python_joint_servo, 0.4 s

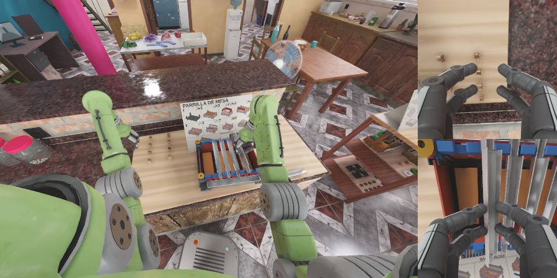R joints -11 -1 83 32 117 160 14, 520 -81 1104, -6 11 -99, -33 94 12, 10, tips 19 -7 142, 18 19 147, -18 18 147, -18 -8 142. L joints 37 -5 88 34 70 -159 -40, 440 465 1114, 0 0 -100, -29 96 0, 29, tips 19 22 147, 18 -22 147, -18 -22 147, -18 23 146. Torso joints 826. Base. Camera 109 15 1666, 62 11 -78, 17 -99 0
right.servo_j([-0.191, -0.012, 1.457, 0.563, 2.036, 2.799, 0.246])
right.gripper.move(0.010)
right.move_thumb(0.019, -0.007, 0.142)
right.move_index(0.018, 0.019, 0.147)
right.move_middle(-0.018, 0.018, 0.147)
right.move_ring(-0.018, -0.008, 0.142)
left.servo_j([0.642, -0.089, 1.543, 0.589, 1.227, -2.783, -0.695])
left.gripper.move(0.029)
left.move_thumb(0.019, 0.022, 0.147)
left.move_index(0.018, -0.022, 0.147)
left.move_middle(-0.018, -0.022, 0.147)
left.move_ring(-0.018, 0.023, 0.146)
torso.move(0.826)
base.move(0.000, 0.000, 0.000)

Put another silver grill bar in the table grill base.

right.servo_j([-0.203, -0.013, 1.427, 0.597, 2.052, 2.792, 0.303])
right.gripper.move(0.000)
right.move_thumb(0.019, 0.010, 0.133)
right.move_index(0.018, -0.021, 0.123)
right.move_middle(-0.018, -0.020, 0.124)
right.move_ring(-0.018, 0.020, 0.126)
left.servo_j([0.643, -0.089, 1.542, 0.590, 1.227, -2.782, -0.695])
left.gripper.move(0.028)
left.move_ring(-0.018, 0.022, 0.146)
